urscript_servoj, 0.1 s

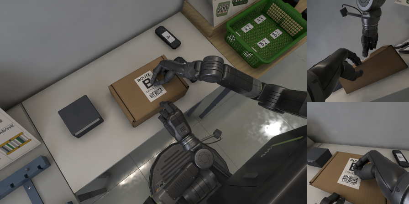R joints 19 22 -33 116 24 -61 61, 456 -19 105, 8 65 -75, 100 -7 5, 0, tips 15 41 124, 23 50 125, 6 50 125, -10 41 60, -22 40 55. L joints 16 23 -83 115 107 82 -92, 353 10 81, 81 -4 -58, -58 1 -81, 19, tips 15 -30 124, 24 -62 125, 8 -65 125, -10 -40 66, -22 -39 60. Torso joints 308. Base. Camera 212 226 812, 24 -25 -94, -62 -79 5
servoj([0.3360, 0.3805, -0.5787, 2.0175, 0.4131, -1.0684, 1.0683]) # right
rq_move(255) # right
set_thumb([0.015, 0.041, 0.124]) # right
set_index([0.023, 0.050, 0.125]) # right
set_middle([0.006, 0.050, 0.125]) # right
set_ring([-0.010, 0.041, 0.060]) # right
set_little([-0.022, 0.040, 0.055]) # right
servoj([0.2857, 0.4041, -1.4423, 2.0020, 1.8600, 1.4309, -1.6110]) # left
rq_move(206) # left
set_thumb([0.015, -0.030, 0.124]) # left
set_index([0.024, -0.062, 0.125]) # left
set_middle([0.008, -0.065, 0.125]) # left
set_ring([-0.010, -0.040, 0.066]) # left
set_little([-0.022, -0.039, 0.060]) # left
set_torso([0.308])
set_base([0.000, 0.000, 0.0000])

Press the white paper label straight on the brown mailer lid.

servoj([0.2688, 0.4087, -0.5950, 2.1223, 0.3653, -1.0972, 1.1158]) # right
set_thumb([0.015, 0.044, 0.123]) # right
set_index([0.023, 0.048, 0.124]) # right
set_middle([0.006, 0.048, 0.125]) # right
set_little([-0.021, 0.040, 0.054]) # right
servoj([0.2823, 0.4037, -1.4410, 1.9823, 1.8992, 1.4231, -1.6126]) # left
rq_move(247) # left
set_thumb([0.015, -0.029, 0.125]) # left
set_index([0.023, -0.057, 0.124]) # left
set_middle([0.005, -0.039, 0.112]) # left
set_ring([-0.010, -0.041, 0.065]) # left
set_little([-0.021, -0.039, 0.060]) # left
set_torso([0.307])
set_base([0.000, 0.000, -0.0002])
